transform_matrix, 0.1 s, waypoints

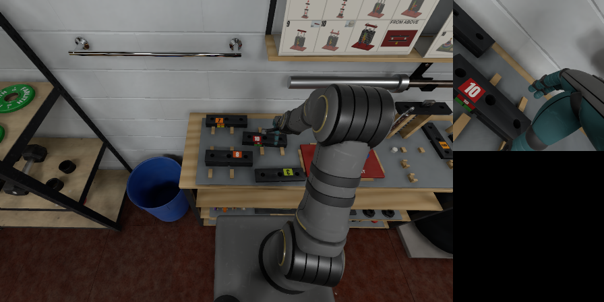R 520 -41 129, 0 0 -100, 99 -11 0, 81, tips 13 -11 103, 18 89 104, 4 89 106. Base. Head 0 57. Camera 11 158 787, 54 0 -84, 0 -100 0
matrix: 0.106 0.994 -0.002 0.520 0.994 -0.106 -0.002 -0.041 -0.002 -0.001 -1.000 0.129; gripper: 0.081; thumb: 0.013 -0.011 0.103; index: 0.018 0.089 0.104; middle: 0.004 0.089 0.106
base: 0.000 0.000 0.000
head: 0.001 0.998

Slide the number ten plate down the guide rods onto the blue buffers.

matrix: 0.108 0.994 -0.012 0.528 0.994 -0.108 0.005 -0.036 0.004 -0.012 -1.000 0.119; thumb: 0.013 -0.004 0.104; index: 0.018 0.083 0.105; middle: 0.004 0.086 0.105
base: 0.000 0.001 0.000
head: -0.003 0.998
